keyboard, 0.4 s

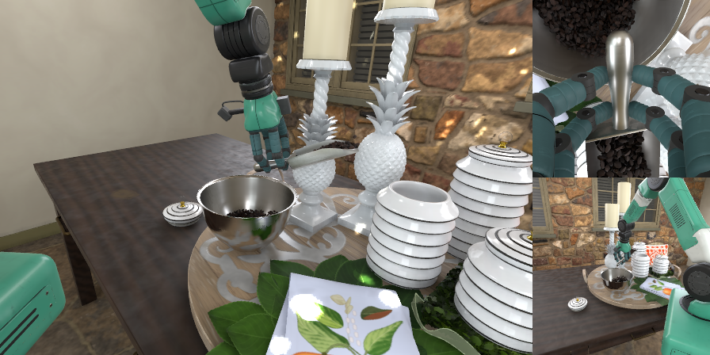R 28 203 593, 27 95 18, 19 -24 95, 15, tips 18 -16 146, 18 15 146, -18 12 146, -18 -14 146. Camera 449, 1 37 93, 100 -3 0

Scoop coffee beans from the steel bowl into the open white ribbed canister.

> d64 f5 s13 i2 e1 j2 x15
